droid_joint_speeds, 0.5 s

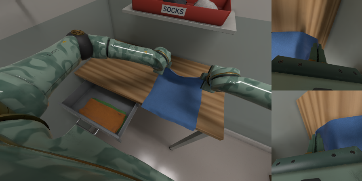R joints 89 32 -97 98 53 -79 16, 645 -139 901, 74 -2 -67, -67 1 -74, 2. L joints 90 25 -97 93 54 -77 14, 652 90 901, 73 -3 -68, 68 -2 73, 2. Torso joints 278. Base. Head 26 54. Camera 156 32 1303, 52 25 -81, 44 -90 0

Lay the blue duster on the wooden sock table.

[-0.06, 0.12, -0.03, 0.44, 0.05, -0.35, 0.34, 0.97, -0.01, 0.14, -0.06, 0.43, 0.03, -0.25, 0.28, 0.97, 0.000, 0.000, 0.000, 0.000, 0.00, 0.00]
